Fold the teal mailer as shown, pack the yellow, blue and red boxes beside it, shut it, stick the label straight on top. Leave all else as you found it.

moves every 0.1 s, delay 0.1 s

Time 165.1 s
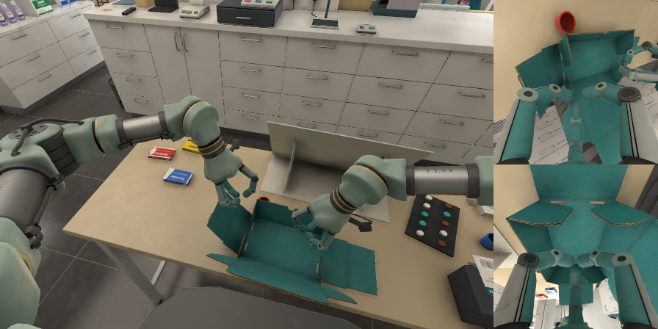C546 R540644326459591506433475430006t500489633i510506632m491505633e618561283 L498630340535591477594467514010t500516633i511494633m490494633e414573327

R521495490508501521500 L529515486511519507500t500498500i499501500m501500500
R521495490508501521500 L528513487511519507500t500497498i496502497m504502497
R520495491508502521500 L527512487511520507500t500492497i492505494m508505494
R521496491508502521500 L525509488511518506500t500500501i501500501m499500501
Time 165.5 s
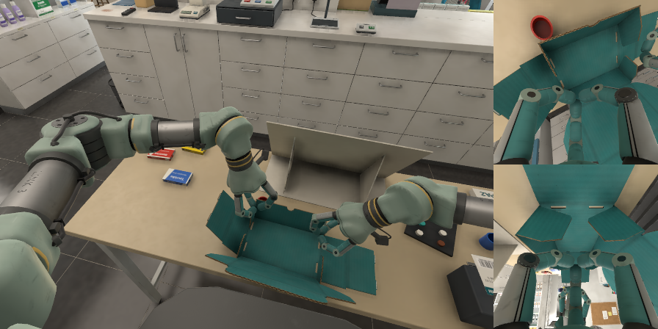C546 R546642323438577515440465428006t500489633i510506632m491505633e630570266 L508635336522596483596476487003t500512631i507496631m493496631e428571332

R521496491508501521500 L517505491508513504500t500498500i496502498m504501498
R521496491508501521500 L508501496504506502500t500500502i502498502m497497502
R519495491508501521500
R517495492508501519500
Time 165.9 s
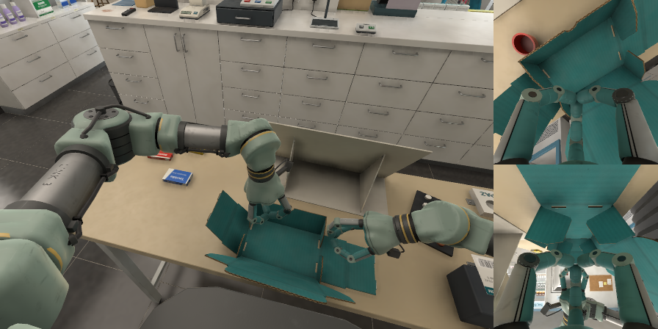C546 R553641321421557522449457426006t500489633i510506632m491505633e634581250 L513637334515598488594483471002t500510632i508496632m492496631e435570333

R512496495506501513500
Li501499500
hold
hold
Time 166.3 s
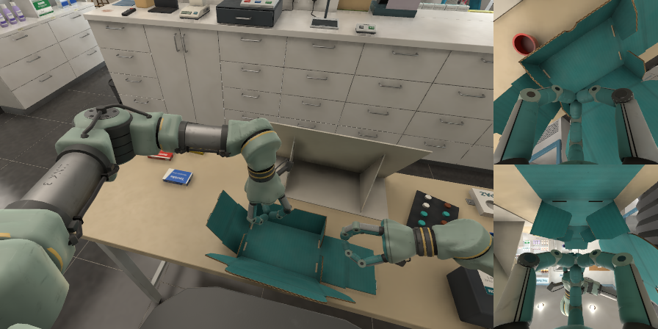C546 R558639319414543526454455423006t500489633i510506632m491505633e635586244 L513637334515598488594483471005t500511633i509495632m490495632e435570333

hold
hold
L498499498
R497498499 L497499497
hold
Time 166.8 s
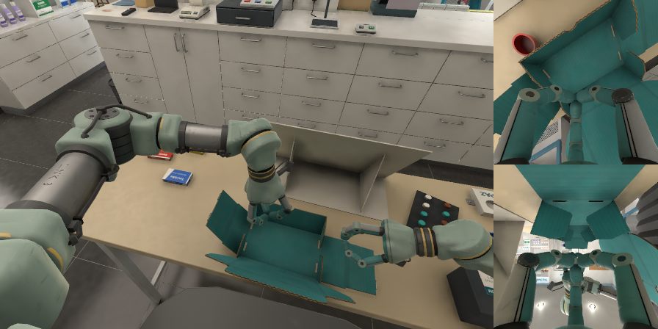C546 R558639319414543526454455423006t500489633i510506632m491505633e635586244 L513637334515598488594482471006t500511633i509494632m490495632e435570333

hold
L498498499
hold
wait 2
Rt500493505i506503505m494504505
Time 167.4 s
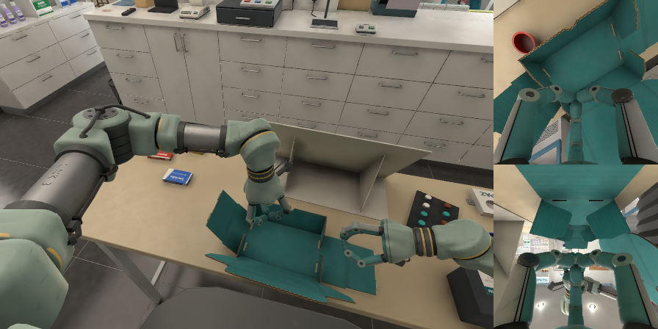C546 R557639319414543526454455423006t500489633i510506632m491505633e635586244 L513637334515598488594482471006t500511633i509494632m490495632e434570333

Rt500466514i529517515m471517515
Rt500432509i559534512m439535510
Rt500419491i572541494m431540495
Rt500441483i557533481m445532483
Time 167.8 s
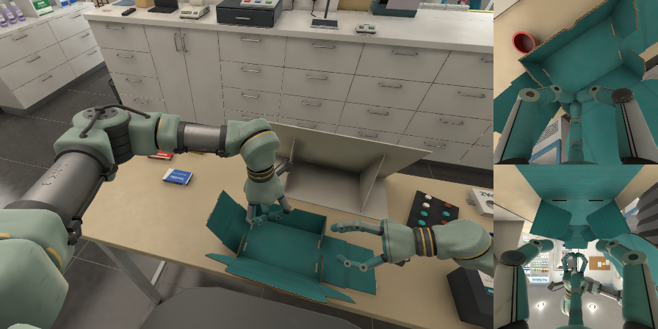C546 R557639319414543526454455423134t500423644i564537648m437537647e635586244 L513637334515598488594482471006t500511633i509494632m490495632e434570333

Rt500470484i532519481m468519482
Rt500488492m485508489
Rt500495496
R498499499 L499500499
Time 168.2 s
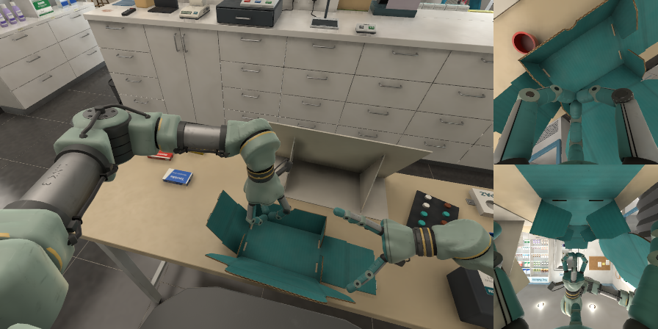C546 R557639319414543526454455423142t500391628i595555629m405555630e635586244 L513637334515598488594482471006t500511633i509494632m490495632e434570333

R492506501 L499508499
R483515504 L499520499
R476523506 L498529499
R474526507 L498533500
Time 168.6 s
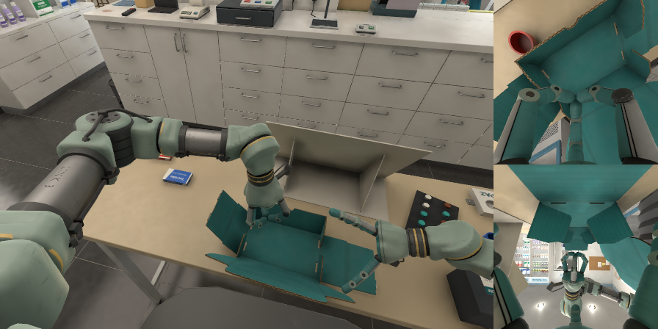C546 R553644321413543526454455423142t500391627i596555629m404555629e632589247 L513643334515598488594483471006t500511633i509494632m490495632e435574333

R480520505 L499534499
L499536499
L499536498
L499534498
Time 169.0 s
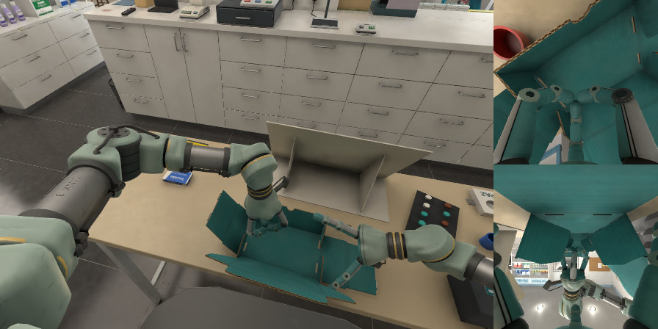C546 R548649322414543526454455423142t500391627i596555629m404555629e629594250 L513656333514598488594483471006t500511633i509494632m490495632e436581330

R499498499 L499530499
L499525499
R493500501 L499520500
R486503503 L499515499
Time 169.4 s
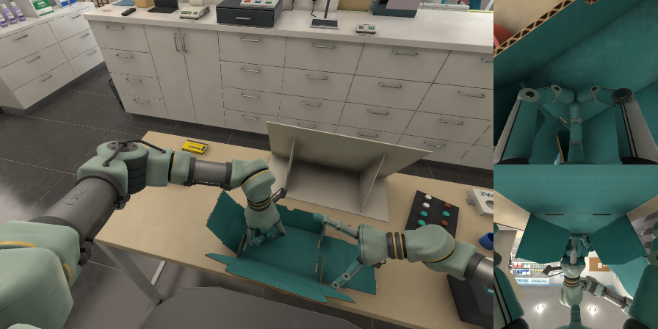C546 R548649322414543526454455423142t500391627i596555629m404555629e629594250 L513666334515598488594483471006t500511633i509494632m490495632e438587329

R480505505 L499509499
R479506506 Li502499503m500499501
R484504505
R491502503 Li503499504m500498502
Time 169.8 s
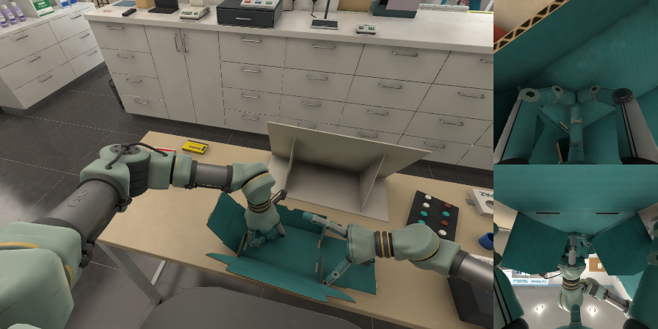C546 R542652325414543526454455423142t500391627i596556629m404555629e626596255 L513667335515598489594482471004t500511632i508495630m490496631e438588329

Li503499505m500498503
R499499500i499499501 Lt500501500i503498505
Li504498506
Ri498499501 Lm501497503
Ri498499501 Li505498506
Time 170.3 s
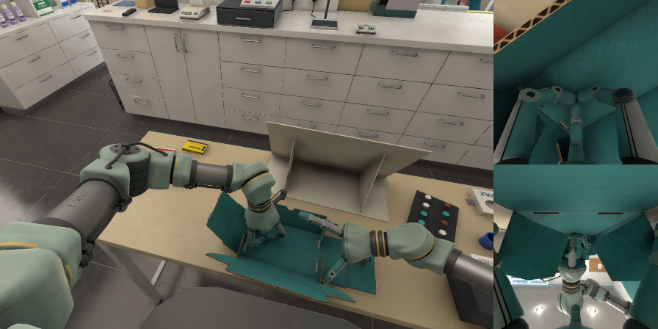C546 R541652325414543526454455423142t500391627i596556628m404555629e626597255 L513667335515598489594483471005t500511632i508495630m490496631e438588329

Li505498507m501497504
R500499501 Li506497507m501496504
Lt500499500
R500499501i502501498 Li506497507m500496503
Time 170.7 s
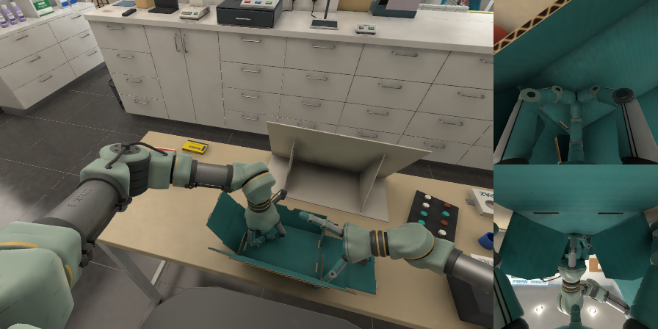C546 R541652325414543526454455423142t500391627i593554630m404555629e626597256 L513667335515598489594483471005t500511632i508495631m491496632e438588329

Li507497507
Ri503501498
Ri503501498
Rt500506505i500500499m506497504 Li508497507m500495503
Rt500512510i499500500m512494508
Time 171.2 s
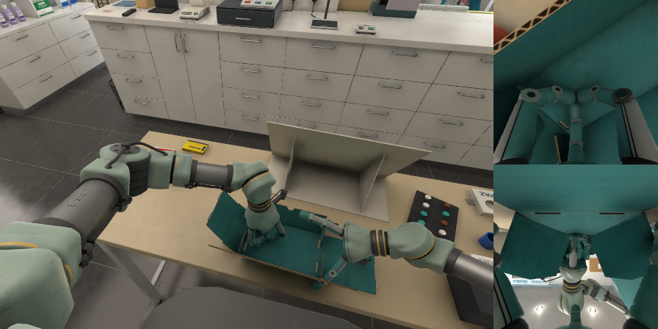C546 R541652325414543526454455423142t500392628i596555628m406554630e626597256 L513667335515598489594483471004t500511632i508495631m491495632e439588329

R499499500500500501500t500512510 Li509496508
Rt500513510m510495507
Rt500512508m510494507 Lm499495503
Rt500498498m510494508 Li510496508
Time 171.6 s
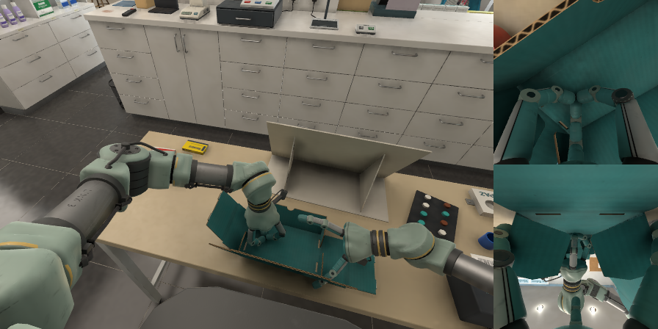C546 R542652326413542527454455424142t500406640i593554630m419547639e626597255 L513667335515598489594483471004t500511632i508494632m491495633e438588329

Rm509494507
Rt500501500i498499501m500499500
Rt500508505i494496506m503498501 Li511497509m499495503
hold
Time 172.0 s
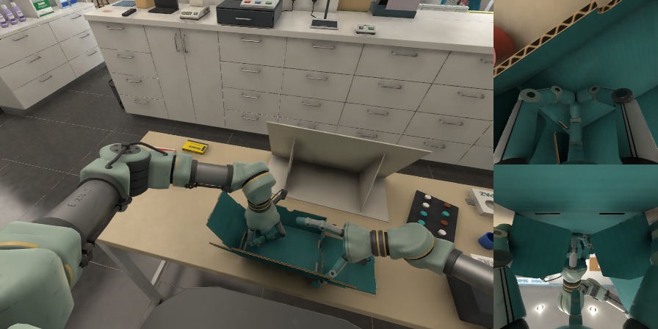C546 R541652325413542526455454423142t500406639i592553631m425543644e626597255 L513667335515598489594483471005t500511632i508494632m491495633e438588329

Ri494497505m503499501 Li512497509
Rm502499501
Rt500505503i492496505m504498502 Li513497509
Rt500505503
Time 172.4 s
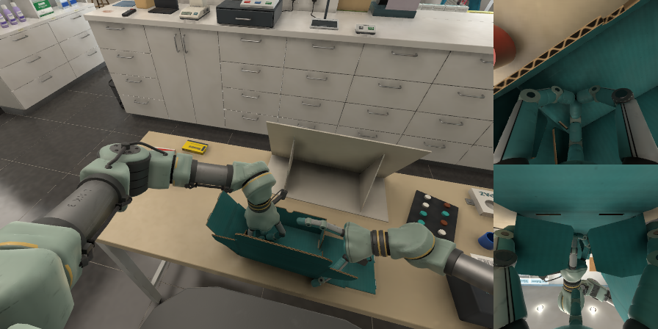C546 R542652325413542526455454424142t500410641i589552634m429541645e625597255 L513667335515598489594483471005t500511632i508494632m491494633e438588329

Rt500506503i493496504m503498502 Li514497509
R498499500t500506503m503498502
Rt500507504i493496504m504498502
R499499499t500506503 Li515498510
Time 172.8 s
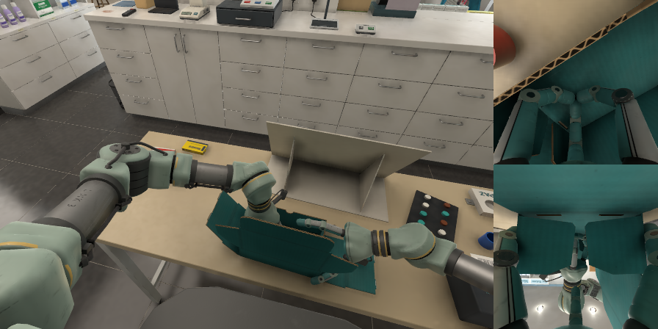C546 R542652325413543527454455424142t500413644i584549636m433539648e626597255 L513667335515598489594483471005t500511632i508494632m491494633e438588330

R499498499
R499498499t500505502i495497503m502499501
Rt500505502i495497503m503498501 Li516497510
R499499500t500506502i494496504m504498501 Li516497510m498496503
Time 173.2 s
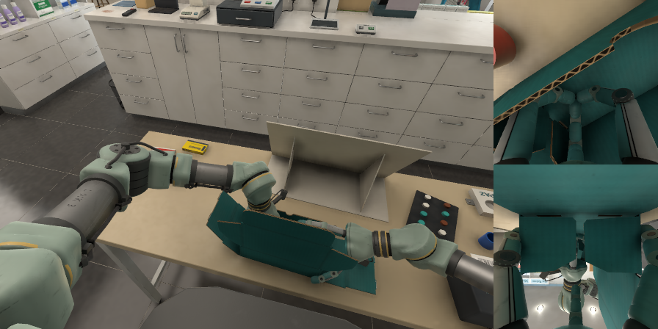C546 R543652325413542527454455424142t500417645i582548638m435537649e626597255 L513667335515598489594483471004t500511632i508495632m491494633e438588329

Rt500507503i492495505m505497502
Rt500507503i491494505m506496502 Li517497510
R498498500t500508503i490494505m507496502 L498505498
Rt500510503i490493506m507496502 L498493499m497496503
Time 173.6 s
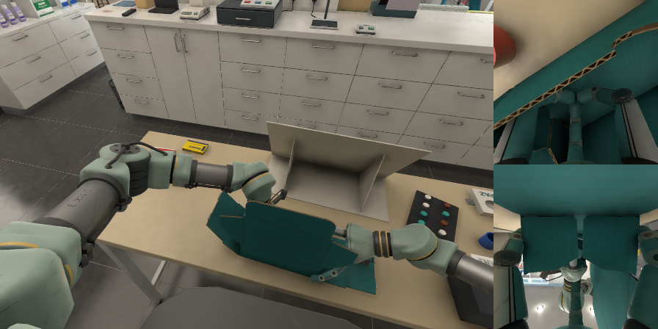C546 R543652325413542526455455423142t500419647i579547639m442533651e626597255 L513667335515598489594483471005t500511632i508495632m491494633e438588329

Rt500512504i488492507m507496501 L498479499i517497510
Rt500512504i487490508m507496501 L499465500m498499501
Rt500513504i487488507m506496500 L499456499m501503498
Rt500514504i488486507m506497500 L499452498i501501499
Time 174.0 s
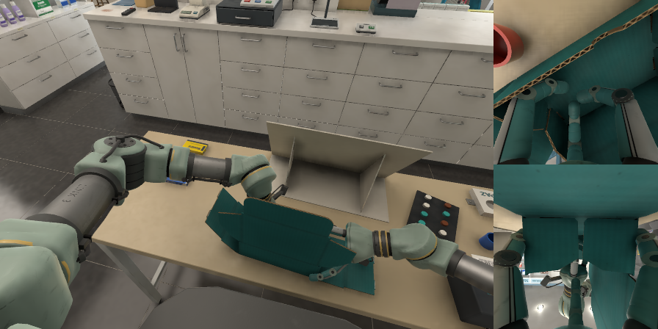C546 R542652324413542527454454424136t500421647i576549641m450529652e626597253 L513657334515598488594482472017t500511632i524492642m489492635e436582330

Rt500515504i487484507m505497500 L499457498i494501496
Rt500515504i486483508m505497501 L499472498i487502493
Rt500516504i484482508m505497500 L499487499i488502493m501501499
Rt500514504i486482508m502499500 Li492501495
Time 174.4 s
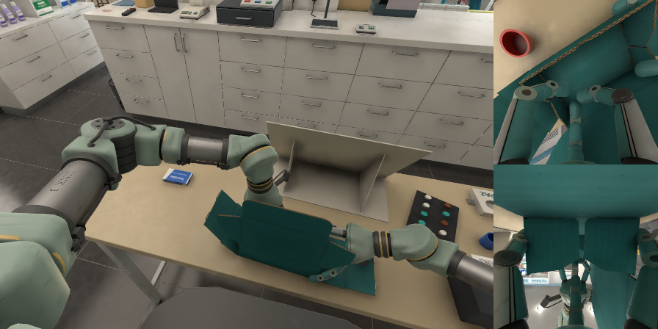C546 R542652324413542526455455423131t500422648i577550640m456525653e626597254 L513646334515598488594482471009t500511632i514494635m490494633e435575332

Rt500512503i488483507m497502500
Rt499509503i491485507m493504500 Li498500499
Rt499507502i493486506m491505499
Rt499507502m493504499
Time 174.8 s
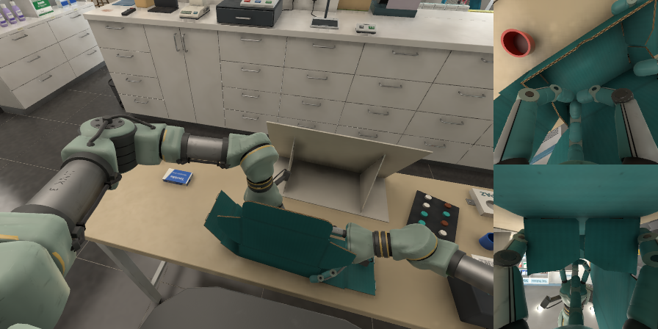C546 R542652324413542526455454423136t500421647i579549640m451528652e626597253 L513646334515598488594482471006t500510632i510494633m491494633e435575332

R499498498i491487506
Rt499508503
hold
Rt499511503i489487506m502499500
Rt499515504i485484508m507496501
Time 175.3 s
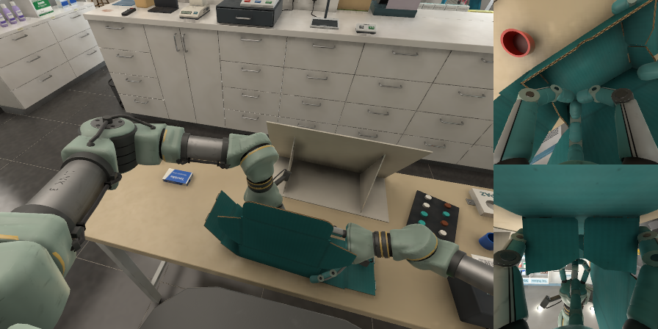C546 R542652324413542526455454423139t500420647i579548640m447530652e626597253 L513646334515598488594482471006t500510632i510494633m491494633e435575332

Rt499519505i480481509m513493501
Rt499517504i481481509m510494501 Lt500502500i501499500m498499500
Rt499515504i483481509m505497500 L498498499498495502500t500511500i508495500m491495500
Rt499513503i485481508m499501500 L496497500495488504500t500519500i516491500m484491500
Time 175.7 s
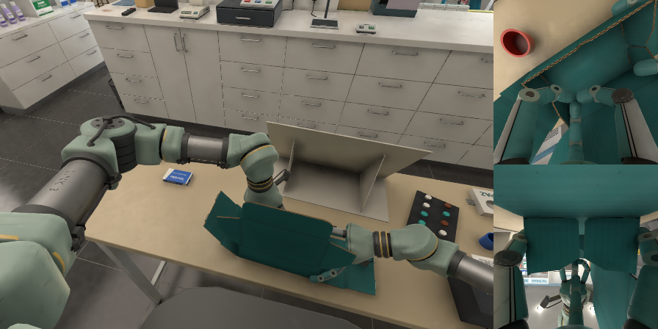C546 R542652324413542526455454423129t500423648i578549640m458524653e626597253 L513646334515598488594483471008t500512632i510494633m490494632e435575332

Rt499511503i486482508m495503500 L495496502493482506500t500520503i518490503m482490503
Rt499510503i488483508m493504500 L495496503493479506500
Rt499508503i490485507m492505499 L495495505493479506500i507496502
Rt499507502i492486506m492505499 L495494505492479506500t500502501
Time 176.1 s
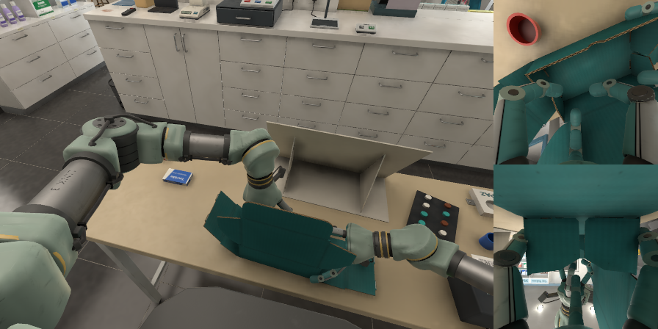C546 R542652324413542526455454423134t500421647i579549640m453527653e626597253 L511645334511598483599488494049t500533635i528484635m472484635e436575332

Rt499507502i492487506m493504499 L495494506492480506500
Rt499509503i489486507m499501500 L495494506492479507500
Rt499513504i486485508m505497500 L495493507493479507500
Rt499515504i484483508m508495500 L496492508493479507500
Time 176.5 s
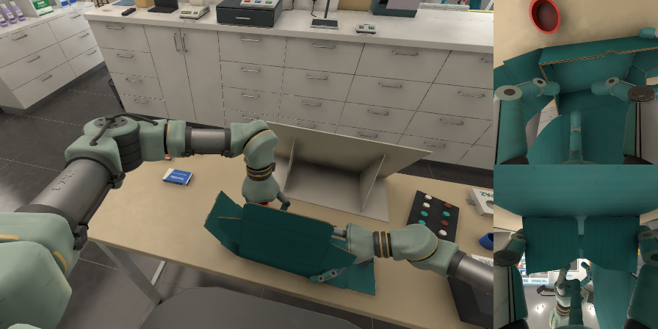C546 R542652324413542526455454423140t500420647i580547640m447531652e626597253 L510643337509597476598497520052t500534636i530483635m470483635e438574333

Rt499516504i482482509m508495501 L495492508493480506500
Rt499513503i483483508m504497500 L495493507492480506500
Rt499512503i485484508m499500500 L495493507492480506500
Rt499510503i487484508m497502500 L495493507492479507500
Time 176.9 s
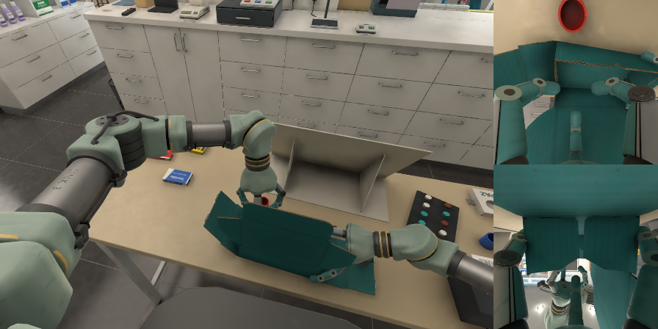C546 R542652324413542526455454423132t500422647i579548640m455526652e626597253 L508641340508595469589507544052t500534636i530483635m470483635e439574333

Rt499509503i489485507m494503500 L495493507492479507500
Rt499507502i491487506m493504499 L495494506493479506500
L494494505493480506500
Rt499507503i491487506m496503499 L494495504493480506500
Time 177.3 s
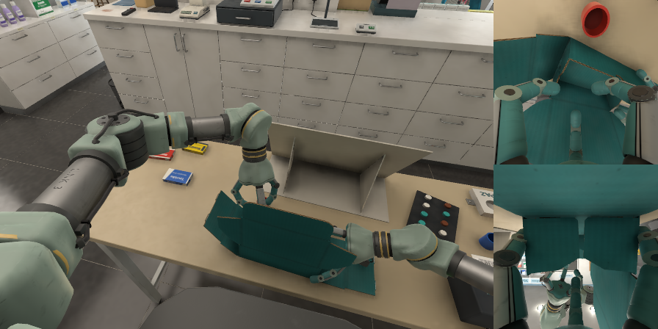C546 R542652324413542526455454423138t500420647i579547640m449529652e626597253 L507639342510592462574519565052t500534636i530483635m470483635e439574333

Rt499507503i491488506m497502500 L494495504492479507500
Rt499509503i490488506m499500500 L494496502492479506500
Rt499514504i486485508m506497501 L494497501492479506500
Rt499520505i478480509m516491501 L493499499492480506500
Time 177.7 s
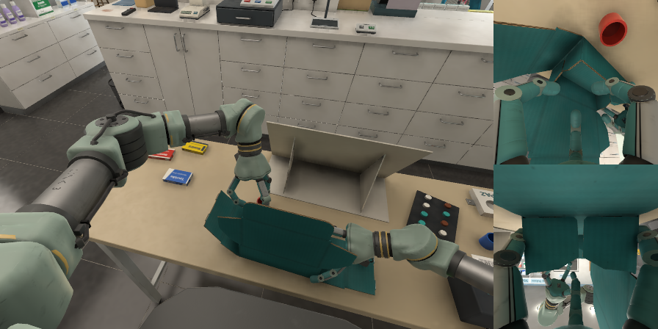C546 R542652324413542526455454423141t500420647i580547640m446531651e626597253 L505637344513589456553531579052t500534636i530483635m470483635e438575332

Rt499520505i477479510m516491501 L493500498492480507500e496510495
Rt499518504i479480509m509494500 L493500496493480507500
Rt499515504i482480509m501499500 L493501494493479507500
R498499498t499512503i485481508m495503500 L493503492493479506500
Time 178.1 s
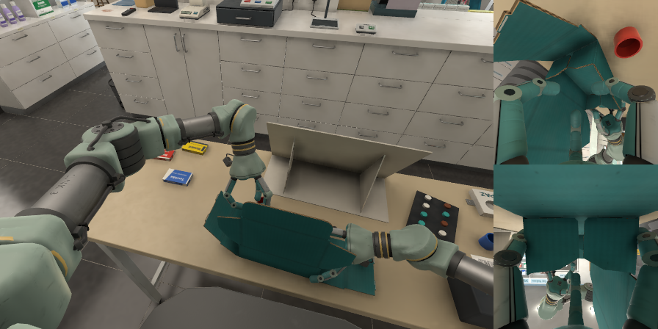C546 R542652324413542526455454423127t500423648i577548640m461522652e626597253 L503638343518585451529543586052t500534636i530483635m470483635e435579331

Rt499508502i491484506m488507499 L493505490492479506500
Rt499505502i495488505m484509499 L492506488492480506500
Rt499503501i497491503m484509497 L491508485492480506500
Rt499503501i497493503m488507497 L491509483492480506500
